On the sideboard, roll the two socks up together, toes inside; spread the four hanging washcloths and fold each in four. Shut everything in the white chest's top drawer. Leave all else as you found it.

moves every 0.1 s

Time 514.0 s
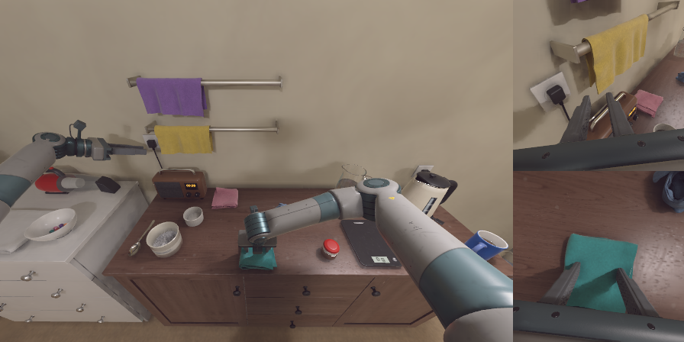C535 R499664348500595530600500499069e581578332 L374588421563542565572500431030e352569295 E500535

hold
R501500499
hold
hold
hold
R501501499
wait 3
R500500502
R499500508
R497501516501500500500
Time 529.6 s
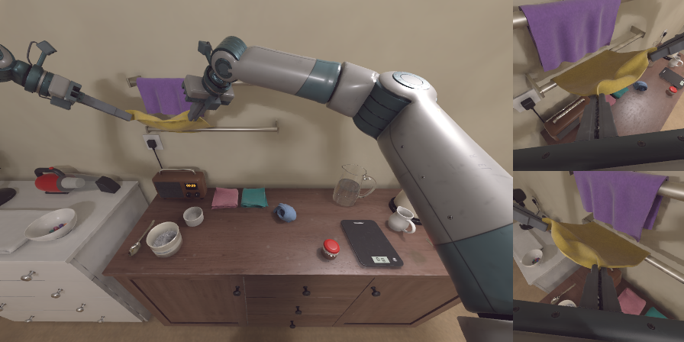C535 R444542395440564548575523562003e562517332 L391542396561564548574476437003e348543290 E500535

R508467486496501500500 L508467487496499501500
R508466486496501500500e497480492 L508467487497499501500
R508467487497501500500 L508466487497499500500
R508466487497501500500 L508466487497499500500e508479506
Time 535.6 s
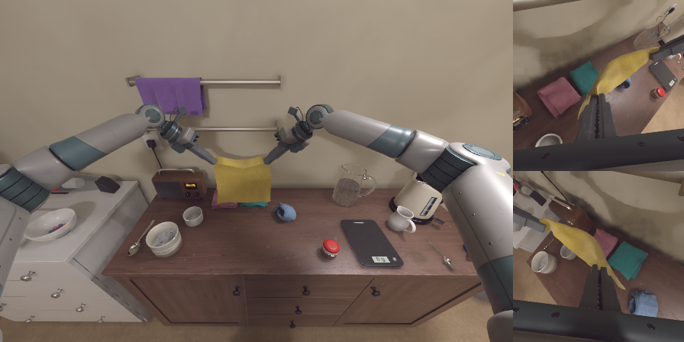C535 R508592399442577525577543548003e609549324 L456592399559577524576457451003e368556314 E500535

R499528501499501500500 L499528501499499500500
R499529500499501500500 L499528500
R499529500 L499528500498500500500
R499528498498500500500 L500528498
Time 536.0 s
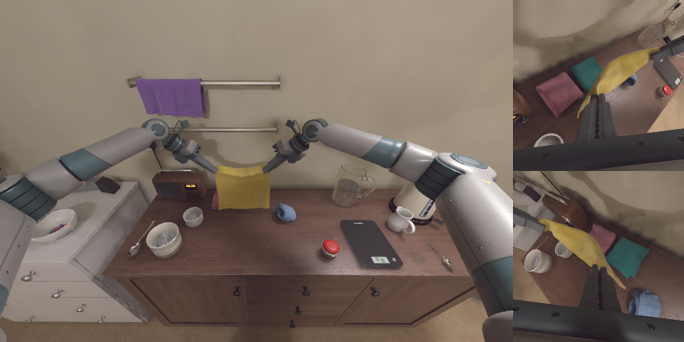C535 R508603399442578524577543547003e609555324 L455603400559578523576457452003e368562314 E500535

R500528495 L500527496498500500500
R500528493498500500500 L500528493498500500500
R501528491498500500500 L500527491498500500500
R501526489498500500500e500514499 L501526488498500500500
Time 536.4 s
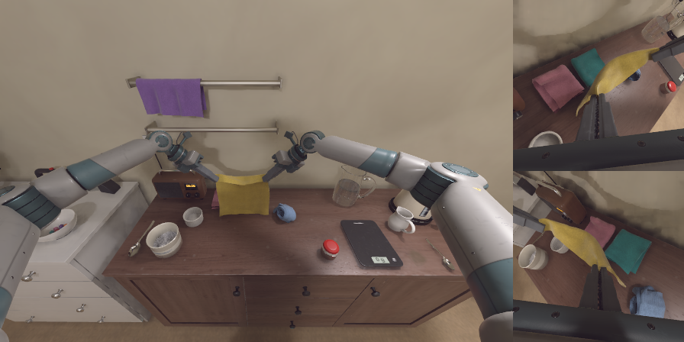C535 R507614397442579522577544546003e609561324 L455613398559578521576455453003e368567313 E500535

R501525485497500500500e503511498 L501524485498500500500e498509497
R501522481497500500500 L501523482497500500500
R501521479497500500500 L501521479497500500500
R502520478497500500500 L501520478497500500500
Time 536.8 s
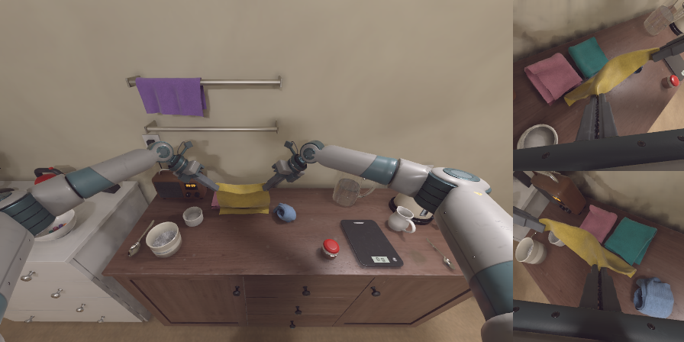C535 R508621391442579519577546544003e611564322 L455621392559579518576454454003e366569310 E500535

R502521477497500500500 L501520477497500500500
R501520477497500501500 L501520477496500500500
R501520477497500501500 L501520478496500500500
R501520478497500500500 L501520478497500500500
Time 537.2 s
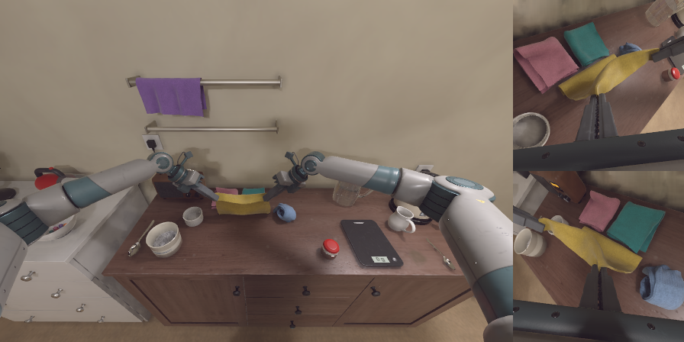C535 R508629383442580516577548542003e614568320 L455629384558580515576452456003e363573307 E500535

R501520478497500500500 L501520477497500500500
R501520477496500500500 L501520477497500500500
R501520477e505508495 L501520477497500500500
R502519477497500500500 L501519477497500500500
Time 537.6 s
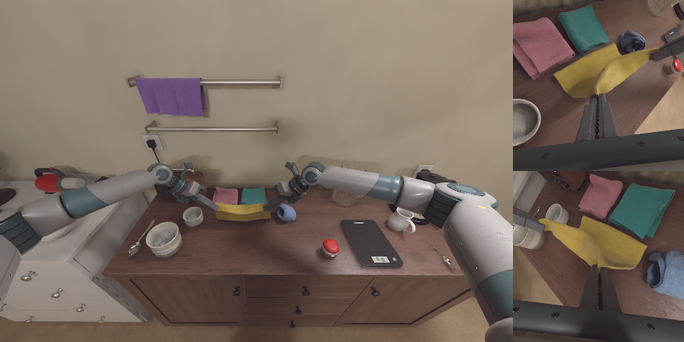C535 R508637376442580513577549540003e616572318 L455637376558580512576451458003e361576304 E500535

R502519475496500500500 L501518476496500500500
R501518475496500500500 L501518475496500500500
R501518475496500500500 L501518475496500500500
R501517475496500500500 L501518475496500500500e496505493
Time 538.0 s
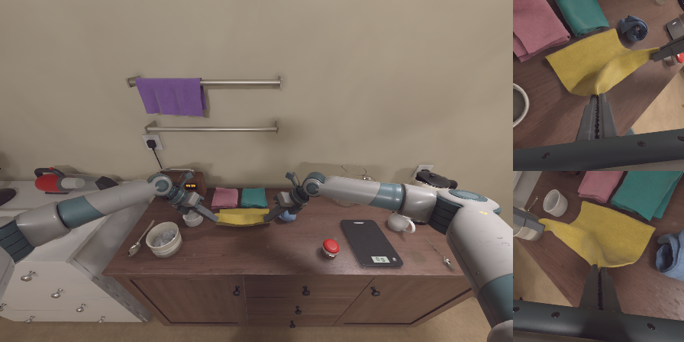C535 R508644367442581510577551538003e618575316 L455644368558581509576449460003e358579300 E500535

R501518475496500500500 L501517476496500500500e496504494
R502517475496500500500 L501517475496500500500
R502518475496500500500 L501518475496500500500
R501517475496500500500 L501517475496500500500
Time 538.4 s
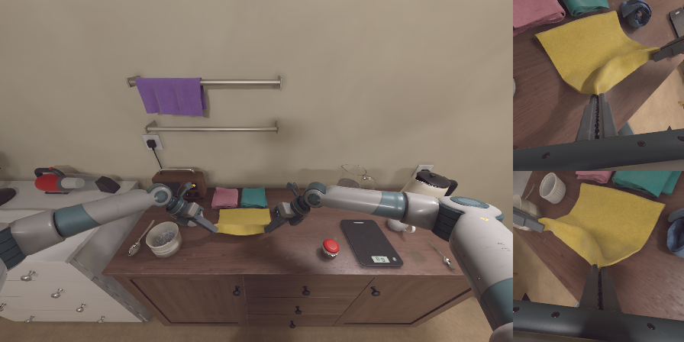C535 R509650359442581506577552536003e620578313 L456650360558581505577448463003e356580298 E500535

R501517475496500500500 L501517475496500500500
R501517475497500500500e503508495 L501517474
R501517474497500500500e504508494 L501517474497500500500
R501516474497500500500e503509494 L501516474497500500500
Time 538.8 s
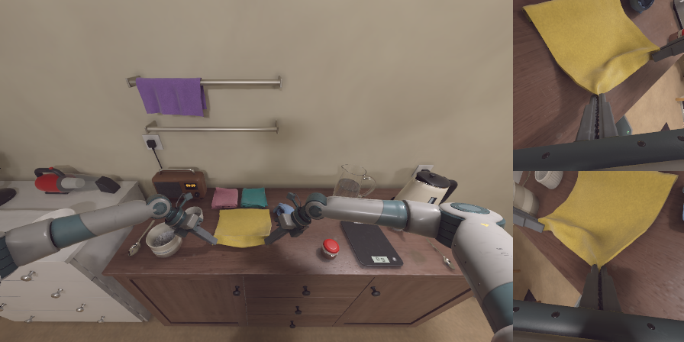C535 R509657350442581503577554533003e622582311 L456657350558581501577446465003e355583294 E500535

R501515474497500500500e503509494 L500515474497500500500
R500515473497500501500e503509494 L500514474497500500500
R500514473497500500500e503509494 L500514473497500499500
R501512471e504509493 L500512472
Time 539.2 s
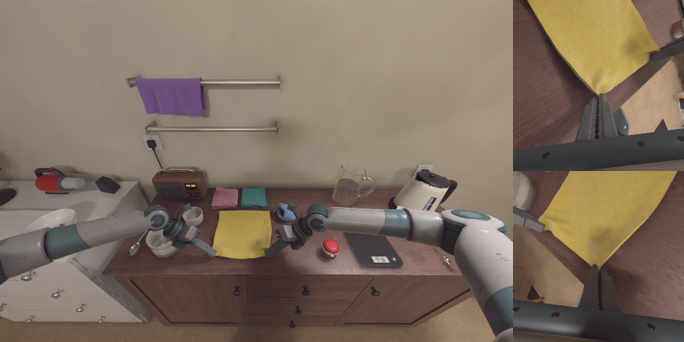C535 R508663340442581500577555531003e623585308 L455663341558581499576444467003e353585291 E500535

R501508472 L500509472
R501505476 L500505476499500500500
R500503482 L501503482
R500502489 L500501489
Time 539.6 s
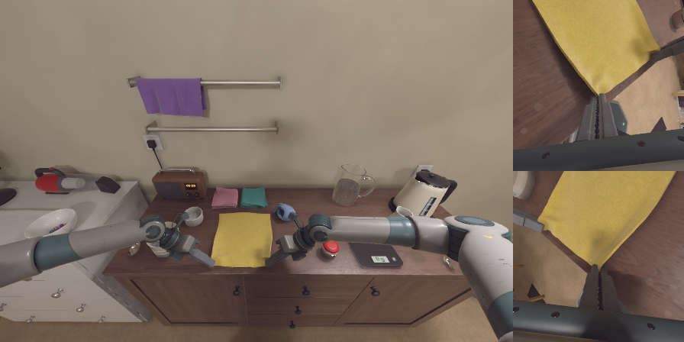C535 R509665333442582499577555531003e625587306 L455665333559581498576444468003e350586287 E500535

hold
hold
hold
hold
R501498499500500501519 L501498499501500500519
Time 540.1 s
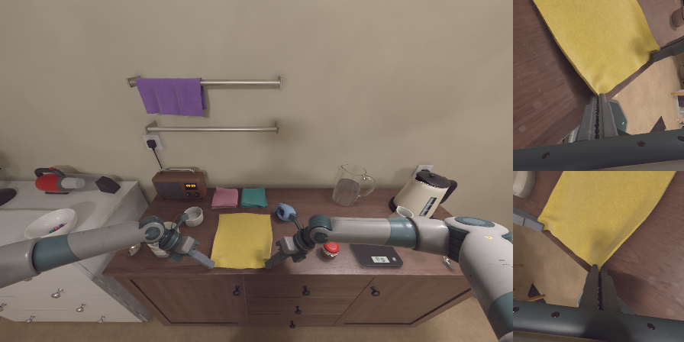C535 R509665332442581499577555531003e625588306 L455665333559581498576444468003e350586286 E500535

hold
R501498499500500500500
hold
hold
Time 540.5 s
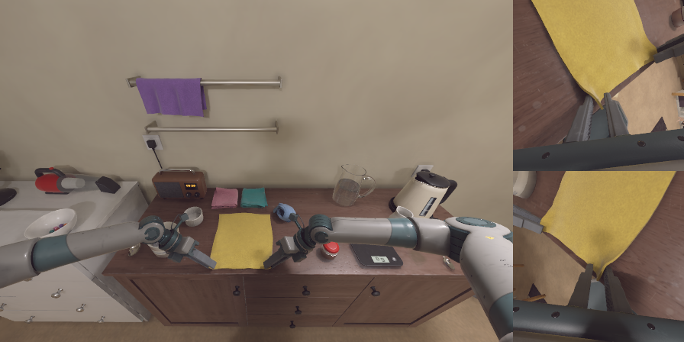C535 R509665332442581499577556531022e625587305 L455665333559581498576444467022e350586286 E500535

hold
hold
R505493500 L495493500
R511487500 L489487500
R517480502 L483479502499500500500
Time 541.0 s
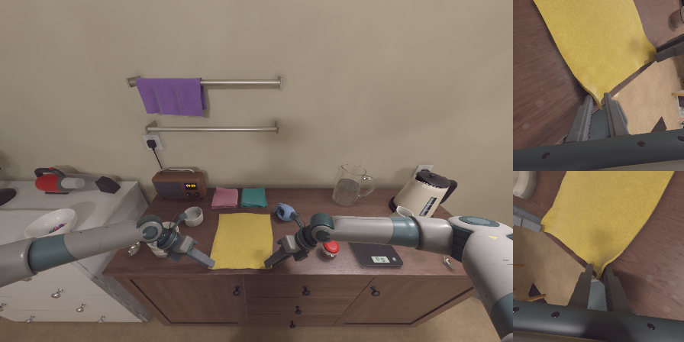C535 R510663332442581499577556531022e627586305 L453663333559581498576444467022e349584285 E500535

R519476504501499500500 L482475504499501501500
R513476512502494498500 L489475513502506502500
R505478521505489496500 L499478521505512504500
R497481528506485495500 L507481528506515505500e518494532
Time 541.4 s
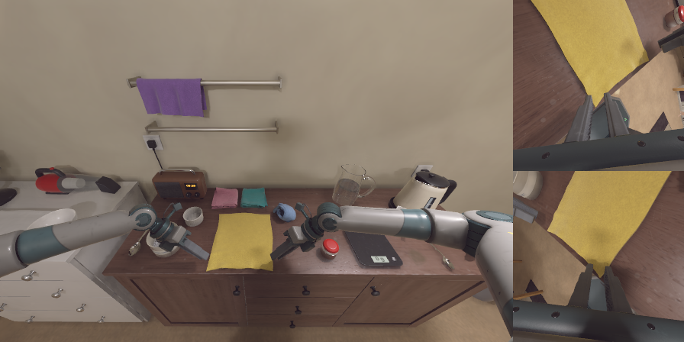C535 R515655337444583498576553537022e629580306 L449655338557582496575447461022e348580286 E500535

R494482531507484495500 L510482531506516505500e522492537
R494482532507484495500 L511482531507516505500e523492536
R494482531507485495500 L512482531507515505500
R494483531507485495500 L512483532507515506500
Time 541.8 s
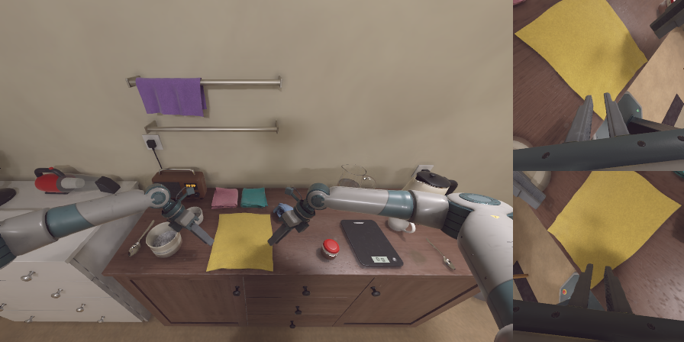C535 R513649348450586494570544556022e621574313 L453649348550586492568455443022e356577298 E500535

R494486532507485494500e472485523 L510486533507515506500
R496492532507484494500e470489522 L508493532508516506500
R498499530508483494500e472492519 L505499530508517506500
R499504529508482494500 L502504529509518506500
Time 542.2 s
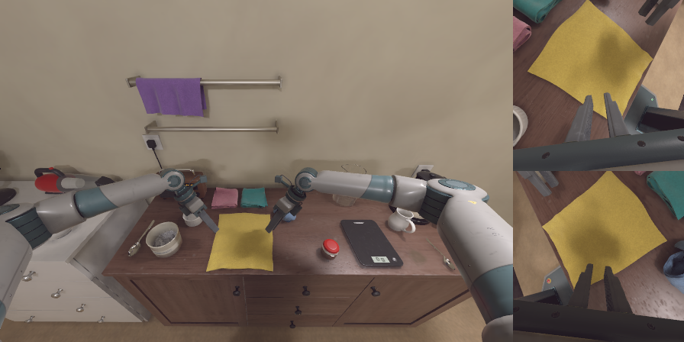C535 R512646360457590492559534573022e612570321 L456646360542590491558465426022e365575309 E500535

R500508530508482494500 L501507530509518506500
R500509531508481494500 L501509531509518506500
R500509531509482494500 L500510532508518507500
R500509531509482494500 L500510532508518507500
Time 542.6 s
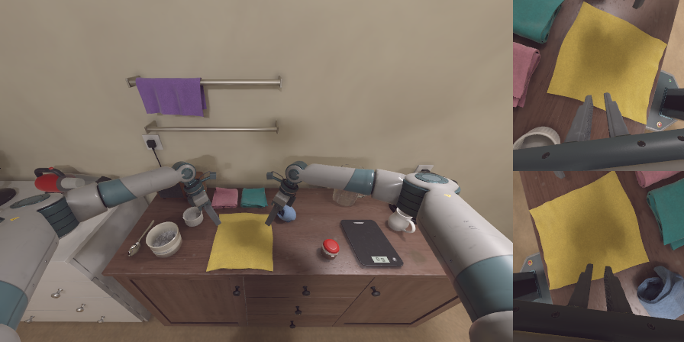C535 R512649371466594492542523588022e602570326 L456649372534594491541477412022e375576316 E500535

R500509531509482494500 L500510531509518507500
R500510532509482494500e468499512 L501509531509518506500
R500510532509482493500 L501509531509519506500
R500509532509482493500 L501509532509519506500
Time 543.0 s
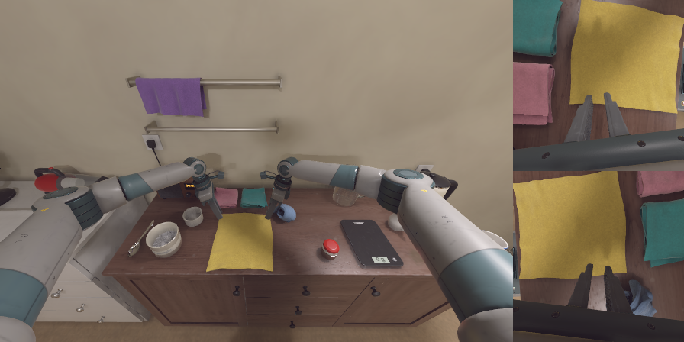C535 R512653383475597495522511597022e591570330 L457653383525597494520489403022e385576323 E500535

R500509531509482494500 L500509532509518507500
R501507526507485495500 L500507526508514506500
R501505518506489496500 L500505519506510504500e519497510
R500502510 L501502510504506502500e512498506
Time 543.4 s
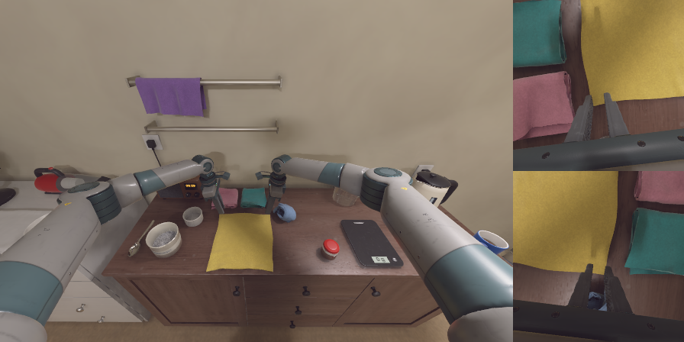C535 R512656392482598499503502600022e582570333 L457656393518598499501498400022e393576327 E500535

R500500503
hold
hold
R501499499500500500500
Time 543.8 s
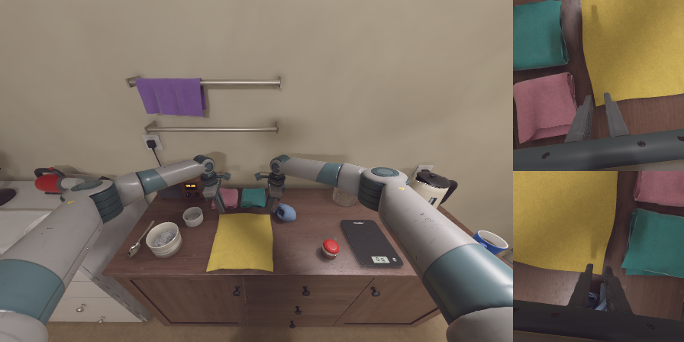C535 R512657394483599500501500600022e581570333 L457656395517599500499500400022e394575328 E500535

hold
R500499499
R500500499500500500513 L500500499500500500513
R500503499 L500503498
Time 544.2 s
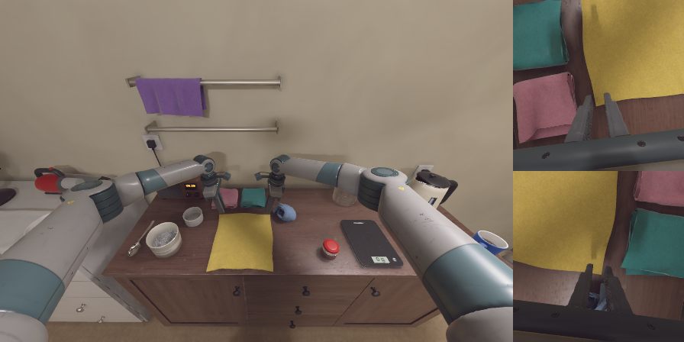C535 R512657394483599500501500600027e581571333 L457657395517599500499500400022e394575327 E500535

R500506499 L500506498
R500511499 L500511498
R500514498 L500515498
R500517498 L499517498
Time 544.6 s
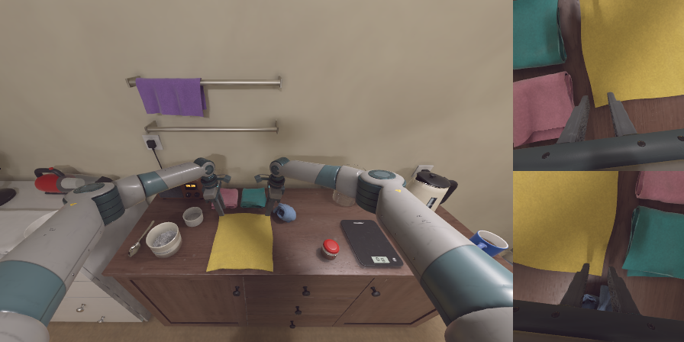C535 R512660394483599500501500600035e580573333 L457661394517598500499500400035e395578327 E500535

R500517498 L499517498
R500514499 L499514498
R500509499 L500510498
R501505499 L500504499
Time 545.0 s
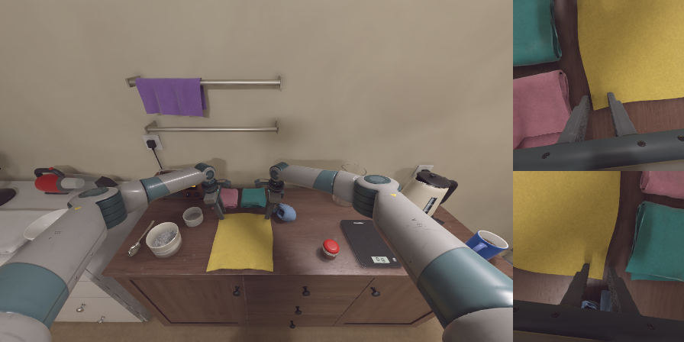C535 R511666394483599500501501600035e578576332 L456666394517598500499500400035e395581327 E500535

hold
hold
hold
L501499499
R500499498 L501501499
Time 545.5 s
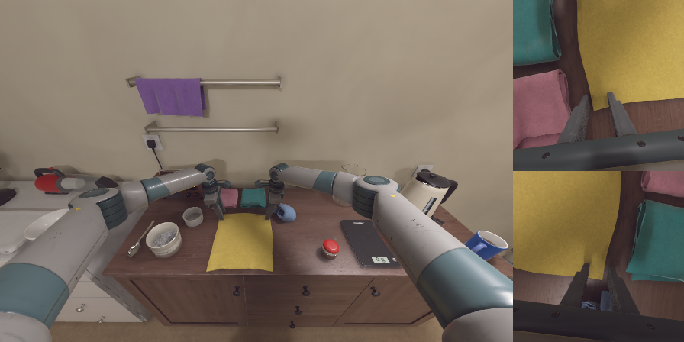C535 R512667394483599500501500600035e578577332 L456667394517598500499500400035e395581327 E500535

R500500498 L501503499
R500501499 L501504499
R500502499 L501504499
L501504499
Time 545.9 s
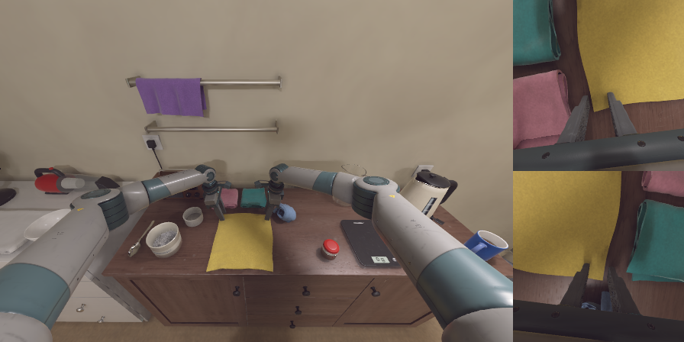C535 R511667394483599500501500600035e578577332 L456668394517598500499500400035e396582327 E500535

R500501499 L502505498
R500502499 L502506498
L502506499500500500500
R499502499 L502505499
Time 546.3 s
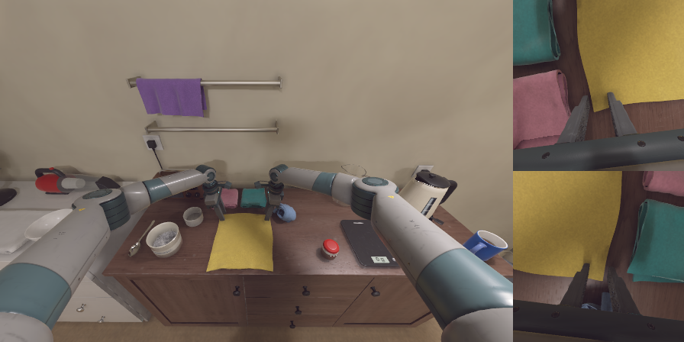C535 R511668394483599500501500600035e577578333 L456668395517599500499500400035e397582327 E500535

R499503499
L501504498
L501503498
hold
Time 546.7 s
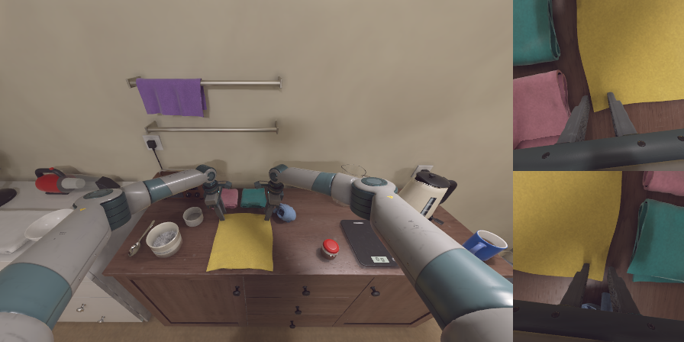C535 R511668394483599500501501600035e577578333 L456668395517599499499500400035e397582328 E500535

hold
R500502499501499501497 L501503499500500500497
R500501499501499501496
R500501499501500501497 L501503499501500500497
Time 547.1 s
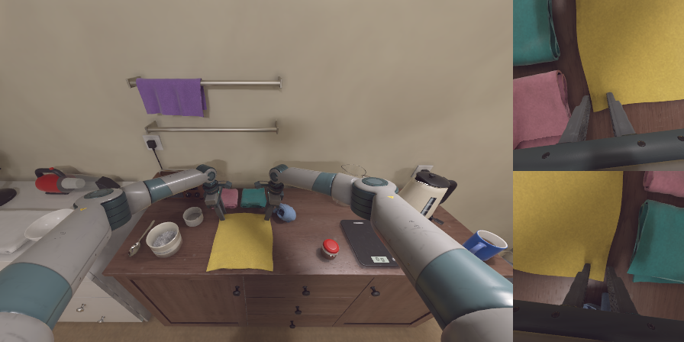C535 R511668394482598500500500600029e577578333 L457668395517599499499499400029e397582328 E500535

hold
R500501500500500500497 L500504499501500499497
hold
R501501500501500500497 L500503499500500500497
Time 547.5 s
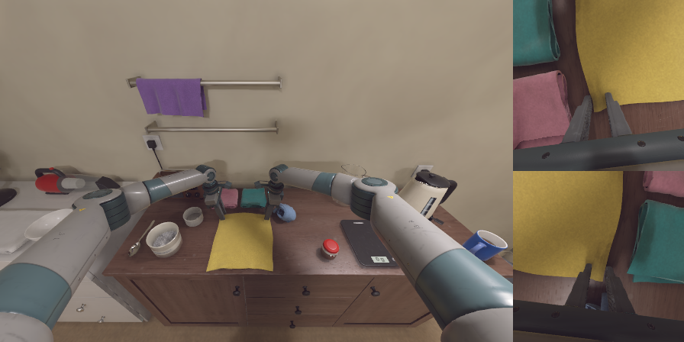C535 R511668394482598499501501600024e577578333 L457668395517598499499500400024e397582327 E500535

R501501499501500500500
R501501499501500500497 L501504499500500500497
hold
R500501500500500500497 L500503499501500500497
